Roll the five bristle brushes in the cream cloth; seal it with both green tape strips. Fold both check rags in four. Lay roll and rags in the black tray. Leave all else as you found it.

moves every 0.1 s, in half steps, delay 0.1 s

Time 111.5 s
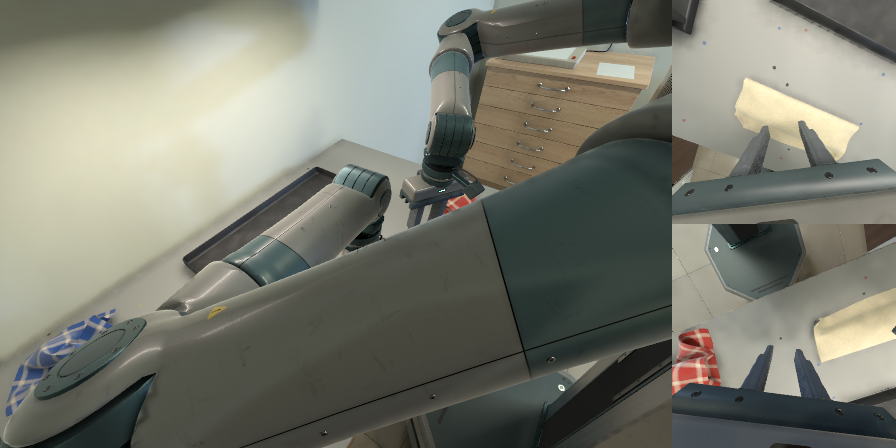C542 R543636384493600505408496462040e573549459 L505636342497600503515497599054e470552266

L512506514496544498500
L512508514498544499507
L512514514498544499500
L512518514496544498500
L510522513496536498500
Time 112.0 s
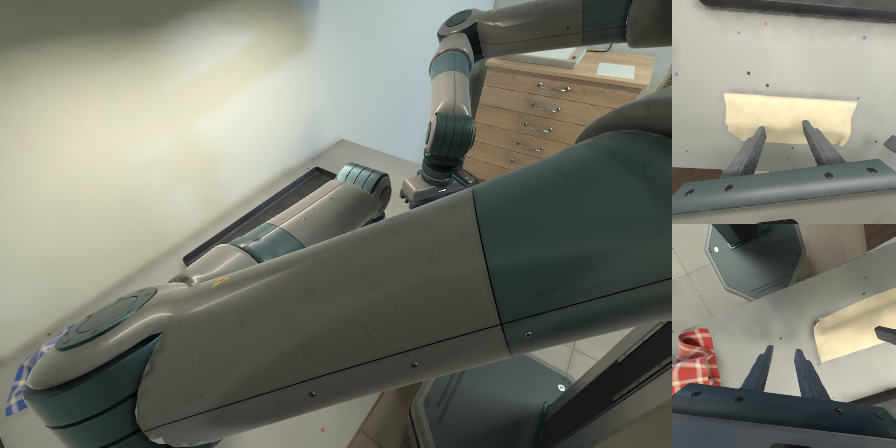C542 R543636384493600505408496462040e573549459 L507638345499600501547499588068e469552272

L507524509498524499500
L505518504500512500500
L504508502500506500505
hold
hold
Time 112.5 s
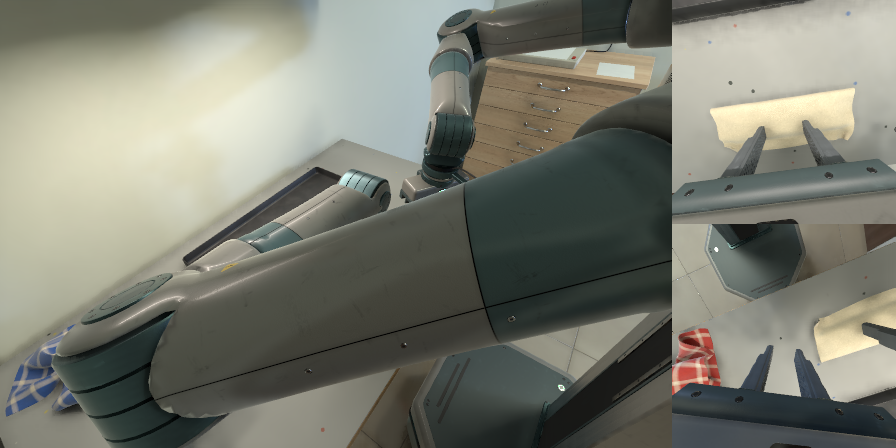C542 R543636384493600505408496462040e573549459 L508642347500600500562500578068e469553275

hold
hold
L500498500499498502497
hold
L503498499
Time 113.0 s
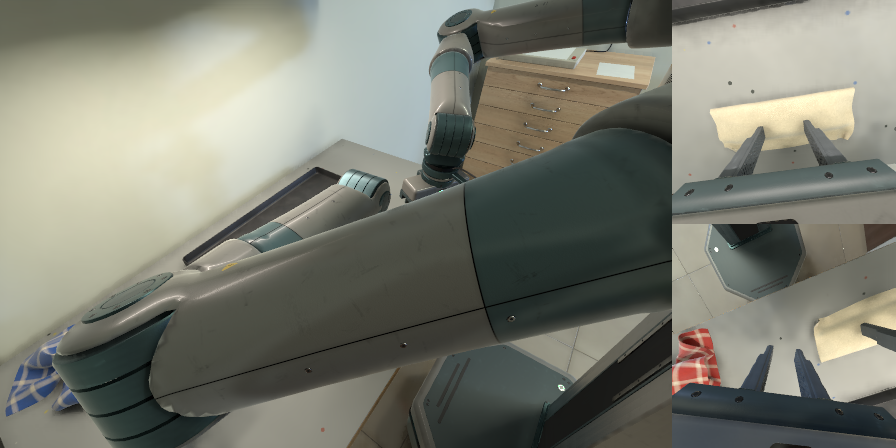C542 R543636384493600505408496462040e573549459 L507642347500600500562500578070e469553276

hold
hold
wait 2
L502500501
L502502501
L502504501
